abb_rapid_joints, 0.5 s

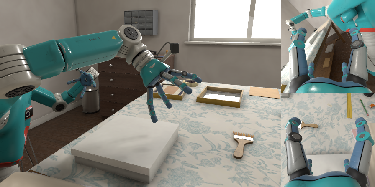R joints 141 86 -118 86 77 -79 -157, 578 -549 174, 50 -52 -69, -85 -14 -50, 126, tips 0 -83 117, 83 0 117, 0 83 117, -83 0 117. L joints 44 35 6 98 -48 100 -132, 404 197 60, -42 -90 -7, -90 41 10, 126, tips 0 73 123, 73 0 123, 0 -73 123, -73 0 123. Torso joints 229. Camera 285 -1045 361, 34 90 -28, 94 -35 -1
T_ROB_R: MoveAbsJ [140.8,86.2,-117.8,85.9,77.2,-78.6,-157.4], vmax, fine, tool0;
T_ROB_R: g_MoveTo 126.1;
T_ROB_R: Set_thumb [0.0,-83.1,116.7];
T_ROB_R: Set_index [82.7,0.0,117.2];
T_ROB_R: Set_middle [0.0,83.5,116.9];
T_ROB_R: Set_ring [-83.1,0.0,117.2];
T_ROB_L: MoveAbsJ [44.4,34.6,5.9,98.0,-47.6,100.4,-131.5], vmax, fine, tool0;
T_ROB_L: g_MoveTo 126.1;
T_ROB_L: Set_thumb [0.0,72.7,123.1];
T_ROB_L: Set_index [72.8,0.0,123.1];
T_ROB_L: Set_middle [0.0,-72.8,123.1];
T_ROB_L: Set_ring [-72.8,0.0,123.1];
Set_torso [228.9];

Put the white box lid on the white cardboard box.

T_ROB_R: MoveAbsJ [148.5,86.1,-114.1,92.1,75.8,-90.5,-153.5], vmax, fine, tool0;
T_ROB_R: Set_thumb [0.0,-82.8,117.3];
T_ROB_R: Set_index [82.6,0.0,117.4];
T_ROB_R: Set_middle [0.0,83.4,117.0];
T_ROB_R: Set_ring [-83.0,0.0,117.4];
